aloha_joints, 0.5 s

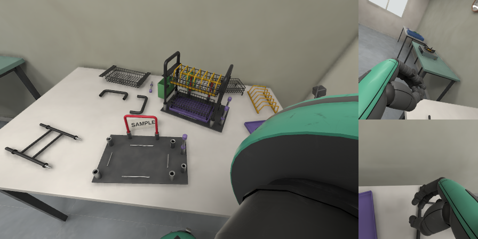R joints -37 12 67 134 4 -109 119, 56 -623 147, 22 -41 -88, -93 -36 -7, 20, tips 15 30 124, 24 64 125, 6 64 125, -10 40 66, -22 39 60. L joints 4 -4 19 140 10 -59 58, 505 298 307, 82 -43 -37, -52 -83 -19, 0, tips 16 -45 121, 24 -54 125, 6 -52 124, -9 -40 58, -21 -37 54. Torso joints 259. Base. Head -40 40. Camera 112 -55 555, 51 -49 -70, -64 -77 7
[0.074, -0.067, 0.323, 2.451, 0.179, -1.025, 1.005, 0.00, 0.016, -0.045, 0.121, 0.024, -0.054, 0.125, 0.006, -0.052, 0.124, -0.009, -0.040, 0.058, -0.021, -0.037, 0.054, -0.639, 0.206, 1.161, 2.347, 0.067, -1.905, 2.078, 0.20, 0.015, 0.030, 0.124, 0.024, 0.064, 0.125, 0.006, 0.064, 0.125, -0.010, 0.040, 0.066, -0.022, 0.039, 0.060, 0.259, 0.000, 0.000, 0.000, -0.700, 0.700]

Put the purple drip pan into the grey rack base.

[0.072, -0.068, 0.321, 2.449, 0.177, -1.023, 1.004, 0.00, 0.016, -0.048, 0.120, 0.023, -0.053, 0.125, 0.005, -0.050, 0.123, -0.010, -0.041, 0.058, -0.020, -0.037, 0.054, -0.819, 0.413, 1.198, 2.172, 0.423, -2.023, 2.415, 0.21, 0.015, 0.029, 0.124, 0.024, 0.064, 0.125, 0.006, 0.065, 0.125, -0.010, 0.040, 0.066, -0.021, 0.039, 0.060, 0.259, 0.000, 0.000, 0.000, -0.699, 0.700]
